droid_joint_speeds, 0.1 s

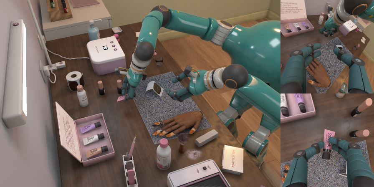R joints 148 66 -100 81 -88 89 -16, 674 -270 86, 26 -26 -93, -53 -84 9, 14, tips 0 -16 144, 12 12 144, -12 18 146. L joints 123 53 -47 92 -79 61 -75, 599 -73 215, 22 -81 -54, -84 -44 31, 32, tips 0 25 145, 12 -24 147, -12 -24 146. Torso joints 212. Camera 1111 417 818, -44 -60 -67, -77 63 -5

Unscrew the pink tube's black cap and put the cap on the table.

[0.14, -0.39, 0.21, -0.59, 0.63, 0.58, 0.72, 1.00, 0.000, 0.000, 0.000, 0.000, 0.000, 0.000, 0.000, 0.000, 0.000, 0.00, 0.00, 0.00, 0.00, 0.00, 0.00, 0.00, 0.75, 0.000, 0.000, 0.000, 0.000, 0.000, 0.000, 0.000, 0.000, 0.000, 0.000]
